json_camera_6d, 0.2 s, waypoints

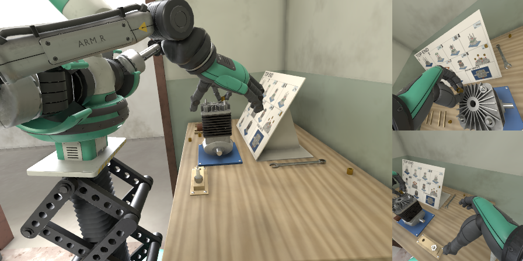R 59 -57 479, 0 61 79, 99 -13 10, 96, tips 15 -17 120, 21 111 121, 4 111 122, -13 112 119, -28 109 99. L 96 -122 807, 9 95 30, -93 19 -31, 12, tips 15 -33 124, 24 -60 125, 6 -59 125, -10 -41 66, -21 -39 59. Base. Camera 347, -9 -95 -30
{"right": {"position": [0.059, -0.057, 0.479], "rotation": [-0.165, -0.781, 0.602, 0.986, -0.130, 0.102], "gripper": 0.096, "thumb": [0.015, -0.017, 0.120], "index": [0.021, 0.111, 0.121], "middle": [0.004, 0.111, 0.122], "ring": [-0.013, 0.112, 0.119], "little": [-0.028, 0.109, 0.099]}, "left": {"position": [0.096, -0.122, 0.807], "rotation": [0.350, 0.248, -0.903, -0.932, 0.187, -0.310], "gripper": 0.012, "thumb": [0.015, -0.033, 0.124], "index": [0.024, -0.060, 0.125], "middle": [0.006, -0.059, 0.125], "ring": [-0.010, -0.041, 0.066], "little": [-0.021, -0.039, 0.059]}, "base": [0.000, 0.000, 0.000]}

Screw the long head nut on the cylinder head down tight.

{"right": {"position": [0.058, -0.056, 0.479], "rotation": [-0.166, -0.781, 0.602, 0.986, -0.130, 0.102], "gripper": 0.096, "thumb": [0.015, -0.017, 0.120], "index": [0.021, 0.111, 0.121], "middle": [0.004, 0.111, 0.123], "ring": [-0.013, 0.112, 0.119], "little": [-0.028, 0.110, 0.099]}, "left": {"position": [0.095, -0.122, 0.807], "rotation": [0.145, 0.292, -0.945, -0.986, 0.126, -0.112], "gripper": 0.000, "thumb": [0.017, -0.051, 0.118], "index": [0.022, -0.052, 0.122], "middle": [0.005, -0.051, 0.121], "ring": [-0.010, -0.041, 0.063], "little": [-0.021, -0.039, 0.056]}, "base": [0.000, 0.000, 0.000]}
